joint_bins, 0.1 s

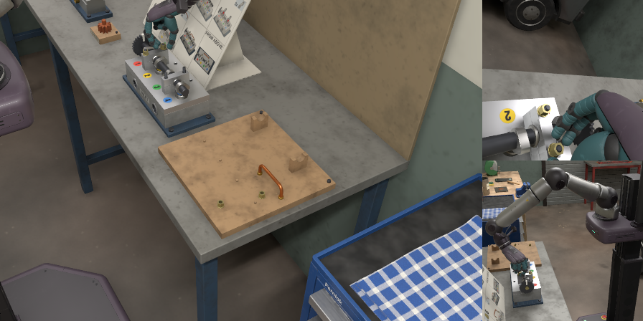R joints -22 66 -22 63 -132 -84 32, 555 178 118, 1 0 -100, -72 69 -1, 20, tips 15 29 125, 24 64 125, 6 64 125, -10 40 66, -22 39 60. Torso joints 853. Base. Camera -12 -1066 971, 41 60 -69, 84 -53 3

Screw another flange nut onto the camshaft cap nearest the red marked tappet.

125 132 127 120 117 120 110 53 128 128 128 128 128 128 128 128 128 128 128 128 128 128 128 128 128 128 128
